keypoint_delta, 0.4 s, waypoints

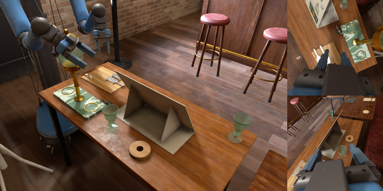R -234 437 852, 81 58 -14, -17 0 -98, 94. L -219 546 1158, 9 93 -35, -97 0 -25, 42. Base. Camera 1551, 1 59 80, 100 -2 0

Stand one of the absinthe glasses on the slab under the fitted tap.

R500600500 L500601501 B500500500
